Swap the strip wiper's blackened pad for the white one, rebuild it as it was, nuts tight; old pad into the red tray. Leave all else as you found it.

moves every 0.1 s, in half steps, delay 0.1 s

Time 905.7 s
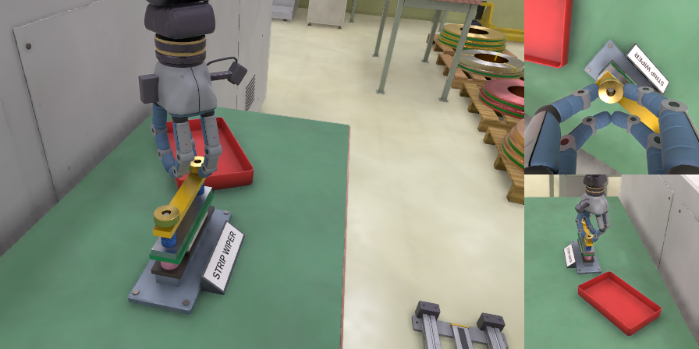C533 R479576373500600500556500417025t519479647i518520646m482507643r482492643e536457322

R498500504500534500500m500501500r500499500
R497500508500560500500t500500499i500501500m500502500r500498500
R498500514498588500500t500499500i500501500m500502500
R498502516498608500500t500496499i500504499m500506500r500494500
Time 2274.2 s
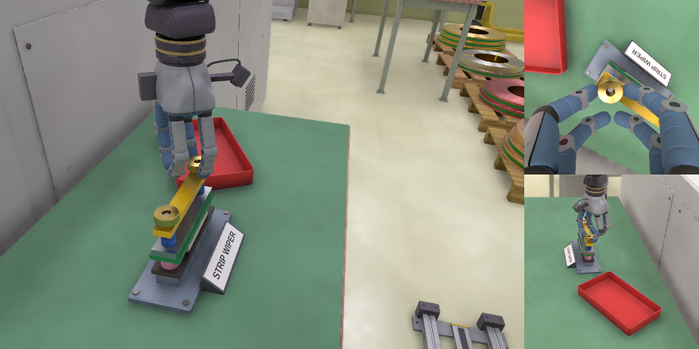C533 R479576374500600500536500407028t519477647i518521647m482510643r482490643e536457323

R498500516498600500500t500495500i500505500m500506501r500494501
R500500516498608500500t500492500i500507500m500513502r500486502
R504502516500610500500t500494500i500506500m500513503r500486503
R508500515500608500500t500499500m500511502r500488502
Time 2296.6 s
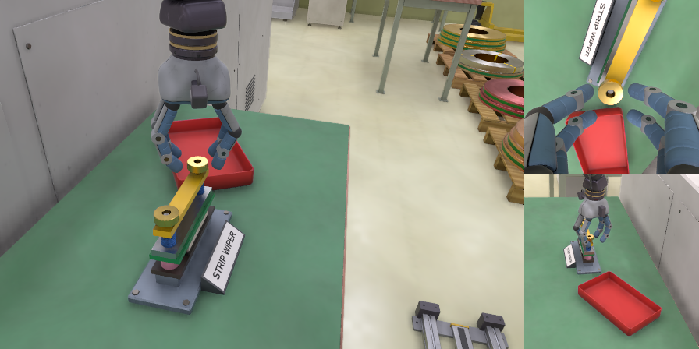C533 R483576380500600500401500486040t519472646i518528646m482527647r482472647e537458326

R515500494498616500500
R515500492498616500500
R513500488500616498500
R511500487500616498500
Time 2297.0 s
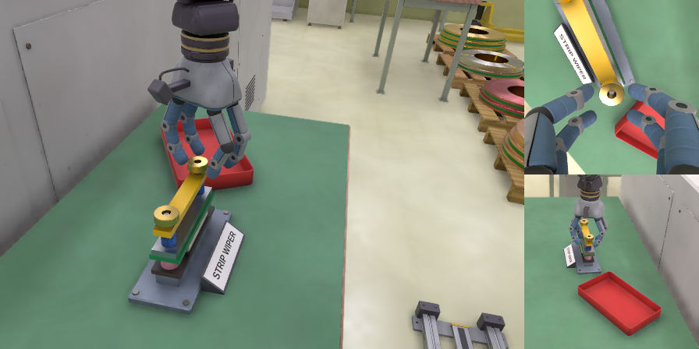C533 R486576379499600500428500570040t519472646i518528646m482527647r482472647e539456324

R506500483500616500500
R504500483498616500500
R500500482498616500500
R498500482498616500500
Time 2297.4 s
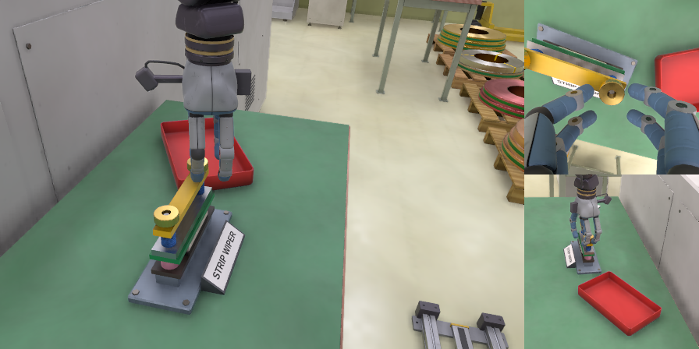C533 R488576376500600500491500600040t519472646i518528646m482527647r482472647e540455323

R494500483500616500500
R490500485500616500500
R486500487498614500500
R485500492498616500500
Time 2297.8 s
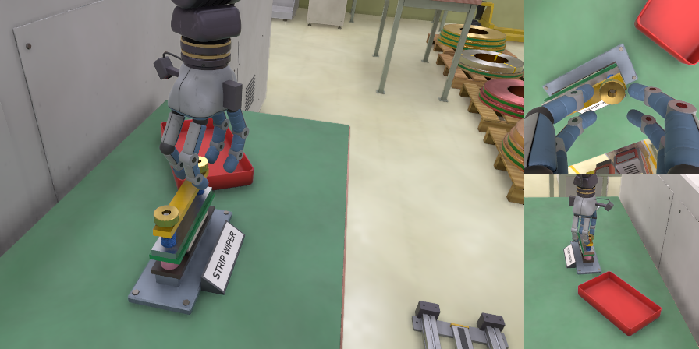C533 R486576372500600500574500568040t519472646i518528646m482527647r482472647e540455321

R483502494498616498500
R483500496500616498500
R484500500500616500500
R484500504500616500500
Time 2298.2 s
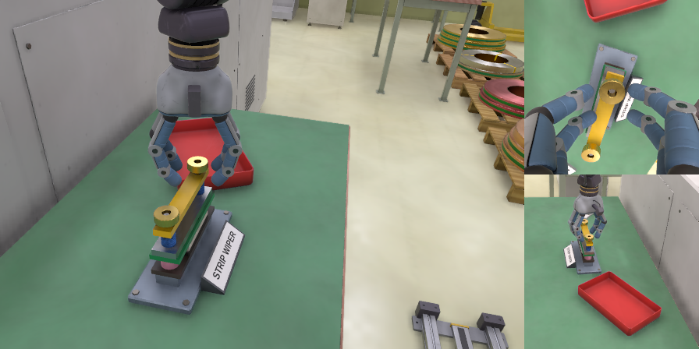C533 R483576371500600500600500493040t519472646i518528646m482527647r482472647e538455321

R487500506498592500500
R492500503498548500500
R498500500500514500500
hold
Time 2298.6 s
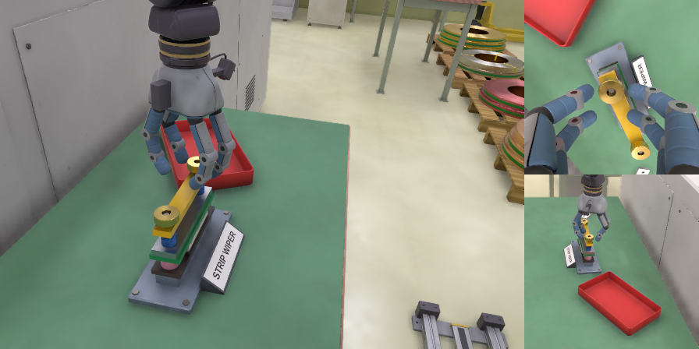C533 R481576372500600500583500445040t519472646i518528646m482527647r482472647e537456322

hold
hold
Rt500503500i500497500m500497500r500503500
Rt500506500i500495500m500495500r500505500
Rt500510500
